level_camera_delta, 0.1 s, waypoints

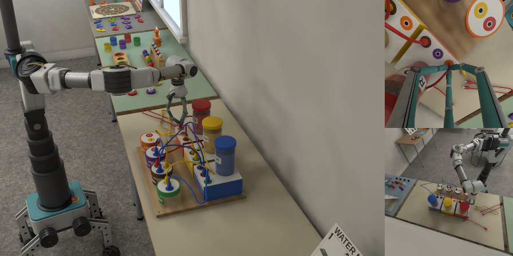R -91 1085 1757, 1 100 1, -53 0 85, 4, tips 0 -9 198, 7 4 197, -6 4 198. Base. Camera 1224, -2 54 84, 100 3 0

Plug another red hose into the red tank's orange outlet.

R499522495499500501496t500504499i494496498m506496498 B500500500
